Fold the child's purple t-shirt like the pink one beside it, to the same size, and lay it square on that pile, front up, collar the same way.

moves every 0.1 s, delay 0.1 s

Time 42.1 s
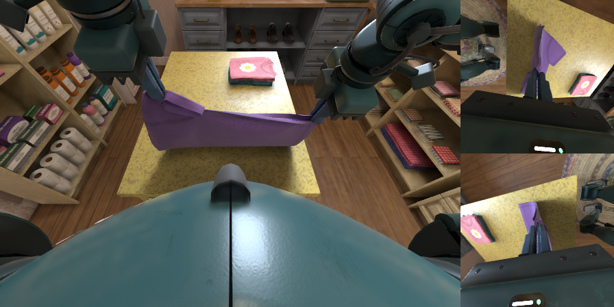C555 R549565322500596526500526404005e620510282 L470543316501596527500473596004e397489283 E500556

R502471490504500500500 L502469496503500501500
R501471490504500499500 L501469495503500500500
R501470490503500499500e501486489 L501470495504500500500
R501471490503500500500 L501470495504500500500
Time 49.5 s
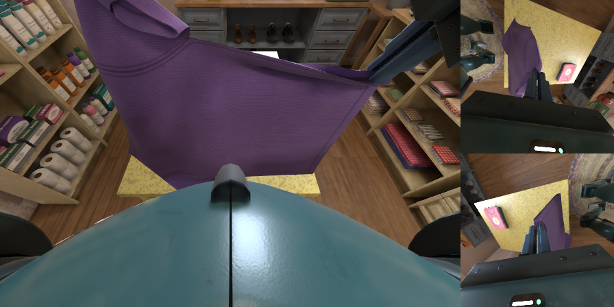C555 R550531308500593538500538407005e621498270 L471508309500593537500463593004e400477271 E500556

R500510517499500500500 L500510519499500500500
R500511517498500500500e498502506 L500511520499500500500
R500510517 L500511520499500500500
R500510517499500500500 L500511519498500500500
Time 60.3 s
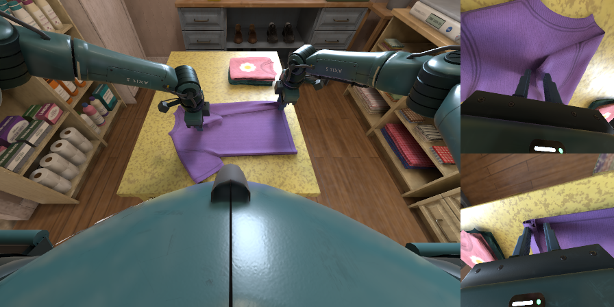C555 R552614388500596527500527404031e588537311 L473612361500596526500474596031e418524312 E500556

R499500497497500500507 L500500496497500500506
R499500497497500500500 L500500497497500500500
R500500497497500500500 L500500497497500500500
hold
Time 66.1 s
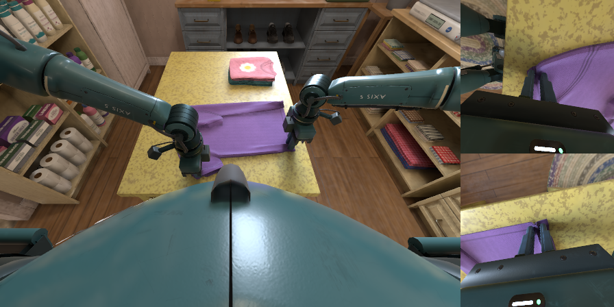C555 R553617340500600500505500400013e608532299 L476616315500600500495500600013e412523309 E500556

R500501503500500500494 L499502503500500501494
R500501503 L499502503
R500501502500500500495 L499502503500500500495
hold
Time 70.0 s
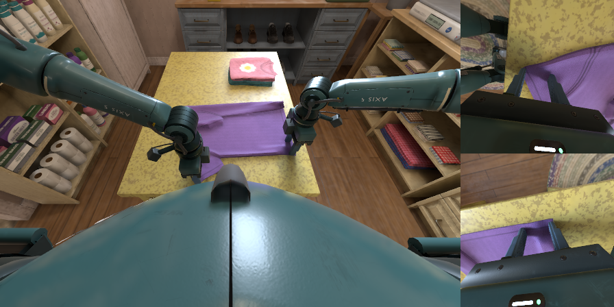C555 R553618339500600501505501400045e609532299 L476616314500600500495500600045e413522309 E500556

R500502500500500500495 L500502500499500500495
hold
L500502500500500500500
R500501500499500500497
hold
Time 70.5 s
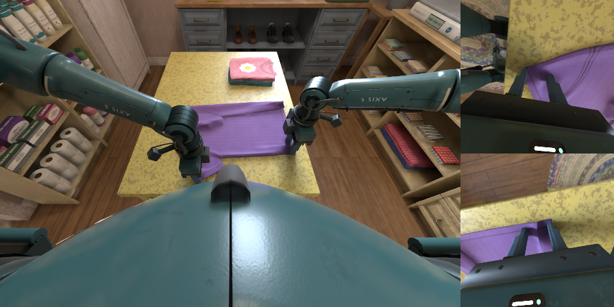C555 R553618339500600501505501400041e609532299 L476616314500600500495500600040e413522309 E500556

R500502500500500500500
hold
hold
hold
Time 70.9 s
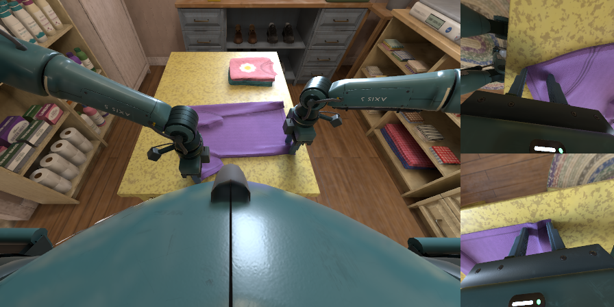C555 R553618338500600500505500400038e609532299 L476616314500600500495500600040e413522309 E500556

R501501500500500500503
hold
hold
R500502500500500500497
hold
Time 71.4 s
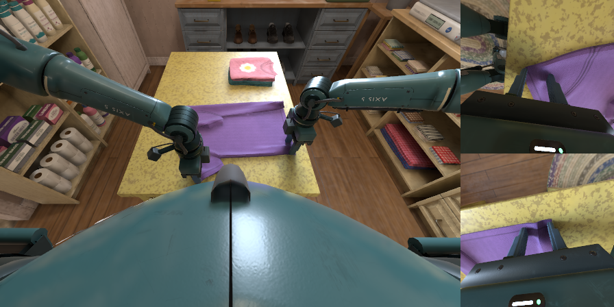C555 R553618338500600500505500400041e609532299 L476616314500600500495500600040e413522309 E500556

hold
hold
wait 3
R500501500500500500503
hold
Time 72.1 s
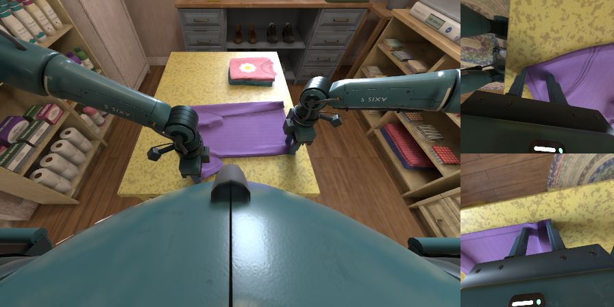C555 R553618338500600501505501400039e609532299 L476616314500600500495500600040e413522309 E500556

R501502500500500500497
hold
hold
hold
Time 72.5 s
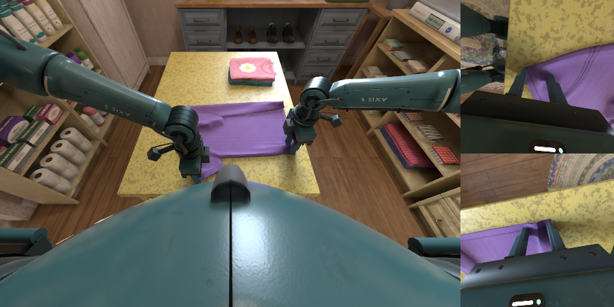C555 R553618338500600501505501400038e609532298 L476616314500600500495500600040e413522309 E500556

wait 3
R500501500500500500503
hold
hold
R500502500499500500497
hold
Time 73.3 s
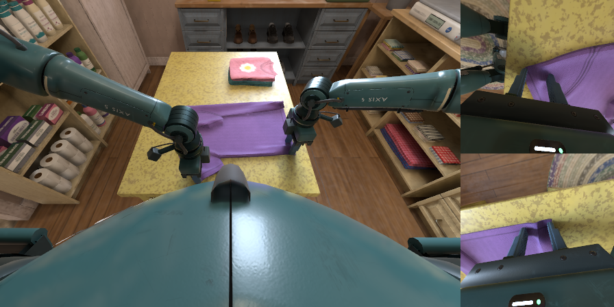C555 R553618338500600501505501400041e609532298 L476616314500600500495500600040e413522309 E500556

R500501500500500500490
hold
R501502500500500500510
hold
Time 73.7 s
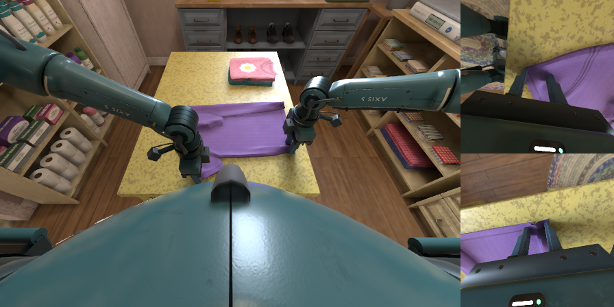C555 R553618338500600500505500400030e609532299 L476616314500600500495500600040e413522309 E500556

hold
hold
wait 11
R500501500500500500495 L500502500500500500495
hold
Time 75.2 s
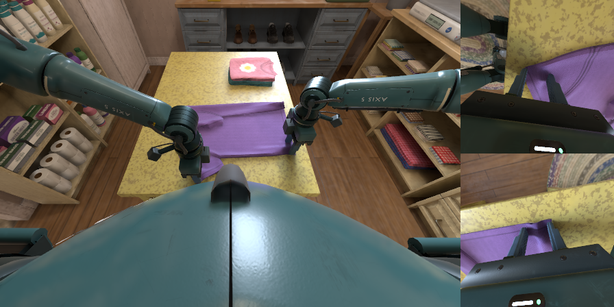C555 R553618338500600500505500400040e609532299 L476616314500600500495500600040e413522309 E500556

hold
L499502500500500500497
hold
hold
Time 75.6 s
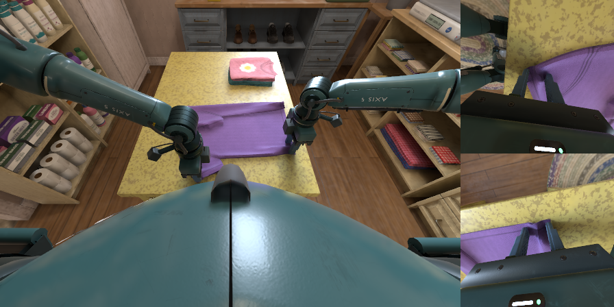C555 R553618338500600500505500400035e609532298 L476616314500600500495500600033e413522309 E500556

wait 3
L500502499500500501503
hold
hold
L499502500
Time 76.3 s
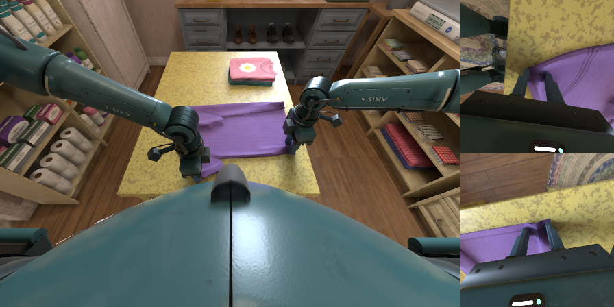C555 R553618338500600500505500400035e609532298 L476616314500600501495499600033e413522310 E500556

hold
L499502500499500500497
hold
hold
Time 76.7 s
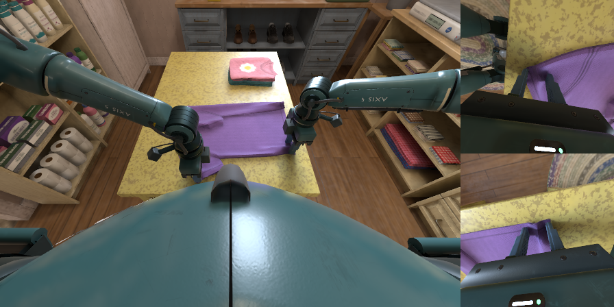C555 R553618338500600500505500400035e609532298 L476616314500600500495500600034e413522309 E500556

hold
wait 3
L500502500500500500503
hold
hold
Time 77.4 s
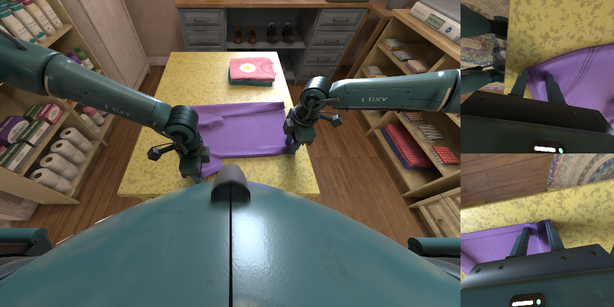C555 R553618338500600500505500400035e609532298 L476616314500600500495500600036e413522309 E500556

L499502499500500500497
hold
L500502500
hold
hold
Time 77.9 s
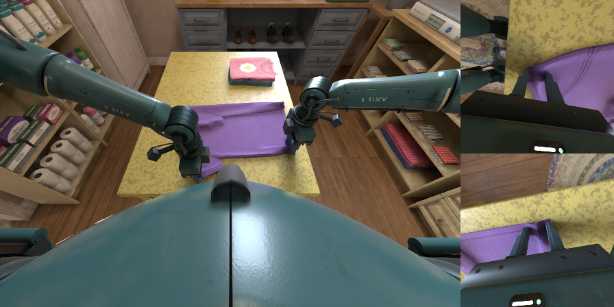C555 R553618338500600500505500400035e609532298 L476616314500600500495500600033e413522309 E500556

hold
hold
L500502500500500500503
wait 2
L500502500500499500497
hold
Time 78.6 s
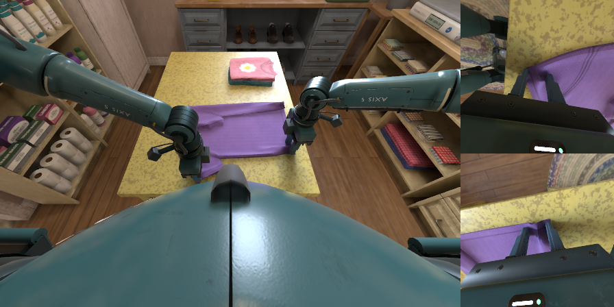C555 R553618338500600500505500400035e609532298 L476616314500600500495500600036e413522309 E500556

hold
hold
hold
hold
L499502500500500500503
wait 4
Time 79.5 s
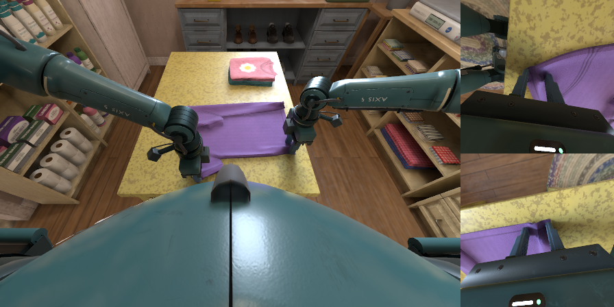C555 R553618338500600500505500400035e609532298 L476616314500600500494500600034e413522309 E500556

L500502499499500500497
hold
hold
hold
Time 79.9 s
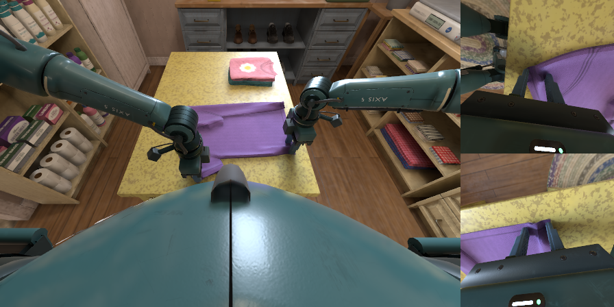C555 R553618338500600500505500400035e609532298 L476616314501600500494500600033e412522309 E500556

hold
R501502501500500500495 L499502500500500500497
hold
R500501500
hold
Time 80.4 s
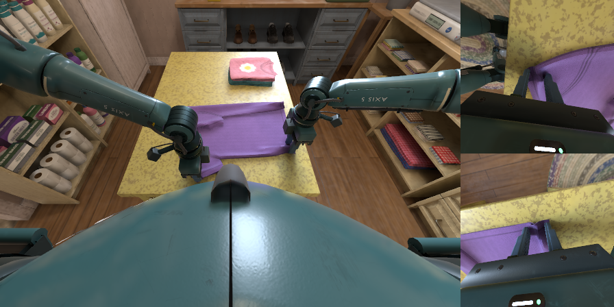C555 R553618339500600501505501400030e609532298 L476616314501600500495500600030e412522309 E500556

hold
hold
hold
L500502500500500501500
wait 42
R500502500500500500495 L499502500500500500495
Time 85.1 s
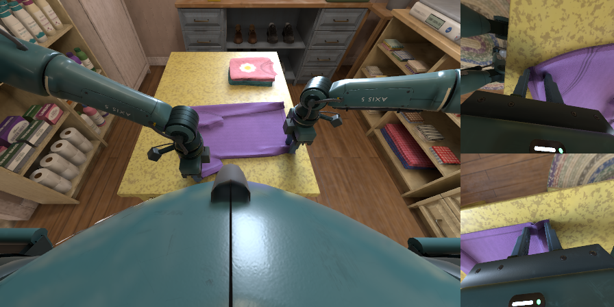C555 R553618338500600501505501400030e609532298 L476616314500600500495500600030e413522310 E500556

hold
L500502500500500500497
R500501500499500500497
hold
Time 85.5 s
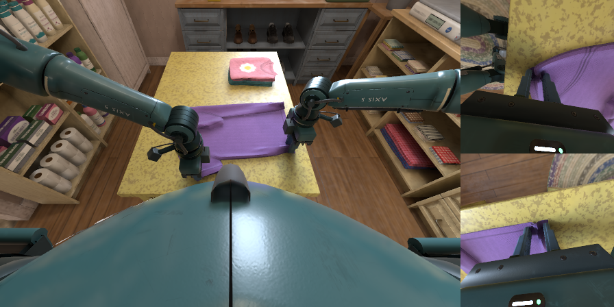C555 R553618338500600501505500400023e609533299 L476616314500600500495500600023e413522309 E500556

R500502500500500500500
R500502500500500500497 L500502500500500500497
hold
R501501500500500500495 L499502500499500500495
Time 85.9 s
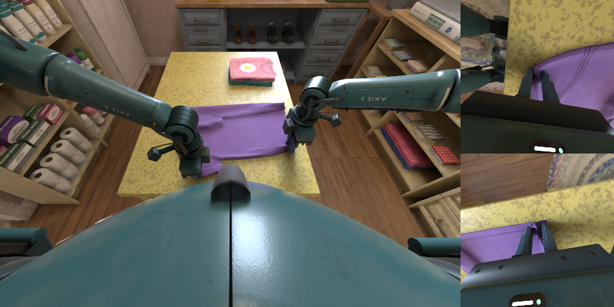C555 R553618339500600500505500400020e609533299 L476616314500600500495500600020e413522309 E500556

hold
L500502500500500500497
hold
hold
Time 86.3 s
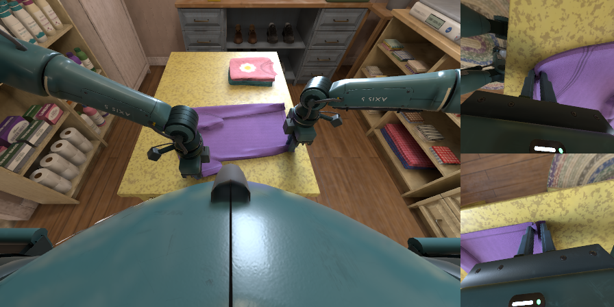C555 R553618338500600500505500400015e609533298 L476616314500600500495500600013e413522309 E500556

R500502500500500500492 L499502500500500500493
R500502500500500500492 L499502500500500500493
hold
hold
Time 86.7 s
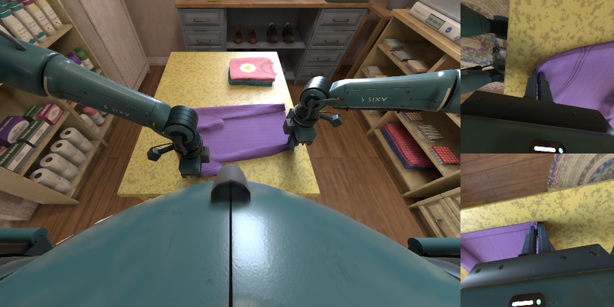C555 R553618339500600501505501400006e609533298 L476616314501600500495500600004e412522309 E500556

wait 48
R500500500 L500498500
R500498500499500500500 L499493500
R500497500498500500495 L499490501
R500496501 L500488502
R500495501499500500500 L500487504
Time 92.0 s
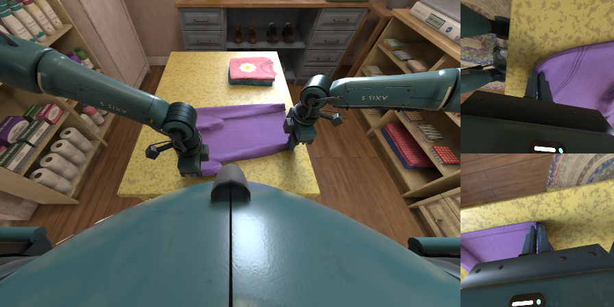C555 R553617338500600499505499400004e609532298 L476614314500600500495500600004e412521309 E500556

R500495501498500500500 L499487505
R500495501497500500500 L499487505
R500495502497500500500 L500486507
R500495503496500500500 L500485510499500500500
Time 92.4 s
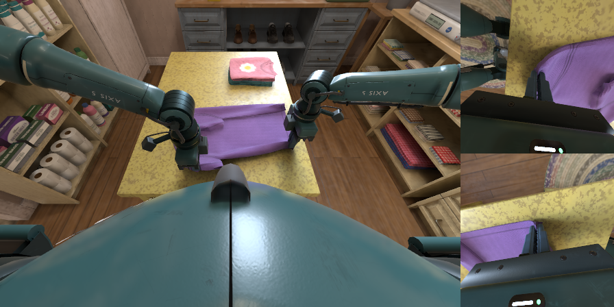C555 R553615339500600496505496400003e608532299 L476608315500600500495500600004e410518307 E500556

R500495503495500500500 L499485511
R500496503495500500500 L499486513499500501500
R500496503495500500500 L499487515
R500497503494500500500 L499489516499500500500
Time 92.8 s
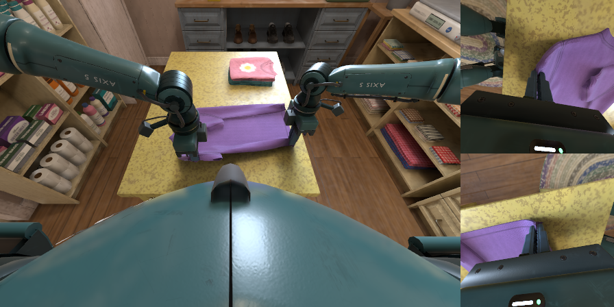C555 R553613340500599489505489401003e606531300 L476601320500600499495501600004e409515306 E500556

R500497504495500500500 L499490517498500500500
R500498504495500500500 L499490519498500500500e503495500
R500498504495500500500 L500491520
R500498504496500500500 L499492521498500500500
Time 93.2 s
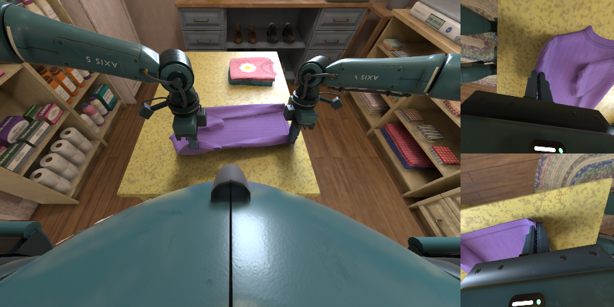C555 R553611342500598481505481402003e604532303 L475596328500600496495504600004e410513306 E500556

R500499504496500500500 L499494522
R500500504496500500500 L499496522498500500500
R500500505496500500500 L499499522498500500500
R500500505496500500500 L499502521498500500500
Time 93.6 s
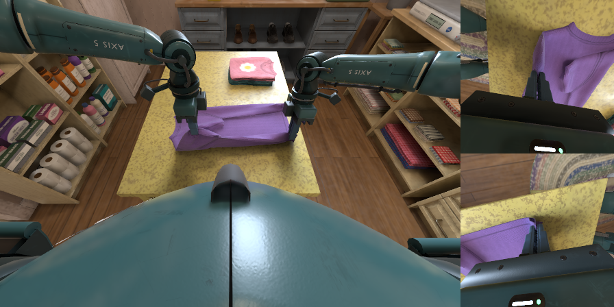C555 R553610344500597475505475403003e601532305 L475593338500600493495507600004e412514307 E500556

R499501504496500500500 L499505521498500500500
R500502504496500500500 L498506521498500500500
R499502504496500500500 L499508520497500500500
R500502504496500500500 L499509520
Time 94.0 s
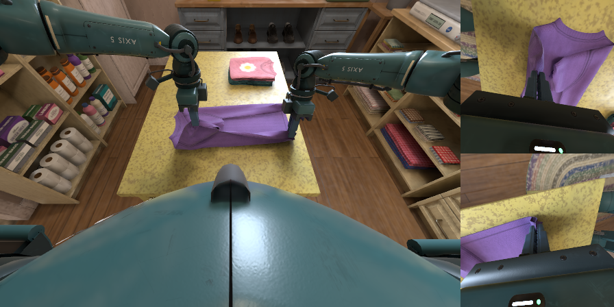C555 R553611346500595469505469405003e597534307 L474595347500599490495510599004e416518310 E500556

R500502504497500500500 L499509518498500500500
R500502503497500500500 L499509516498500500500
R499502503497500500500 L499509515498500501500
R499502502497500500500 L499510514
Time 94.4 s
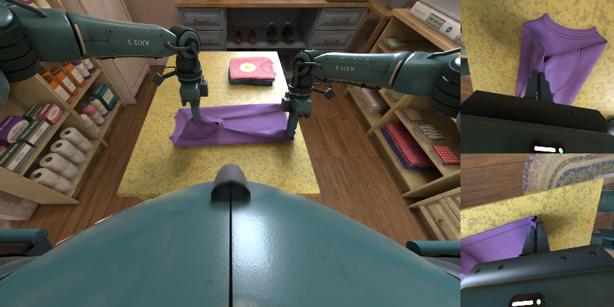C555 R553612347500593464505464407003e593536309 L473599355501599486495514599004e422523313 E500556

R500502502497500500500 L500512513499500500500
R500502502498500500500 L500512511
R500502501498500500500 L499511509499500500500
R500503501 L500510507
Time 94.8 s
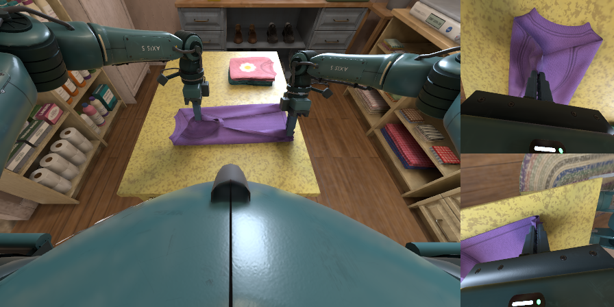C555 R553612348500592461505461408003e590537310 L473603361500599483495517598004e428528315 E500556

R500503501498500500500 L500511506
L500510505
R500502501 L500509504
L500505502
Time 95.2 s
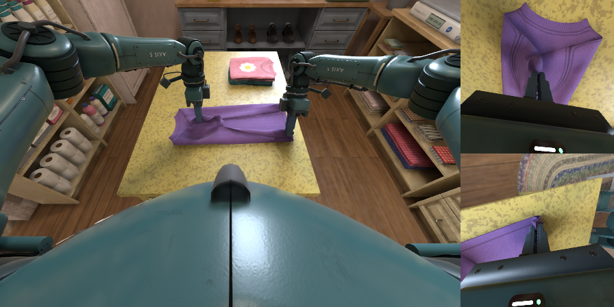C555 R553614349500591458505458409003e589538310 L473608364500598483495517598004e431532315 E500556

hold
hold
L500500501
R500500500499500500500
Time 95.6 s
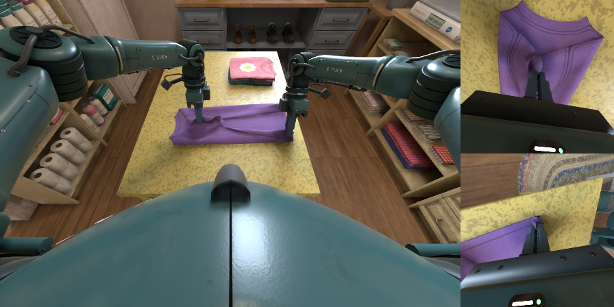C555 R553614349500591458505459409003e588539311 L473609364500599483495517598004e432533316 E500556

hold
hold
hold
R500499502504500499510 L500500501502500500506
R500499504508500499515 L500499503504500500514
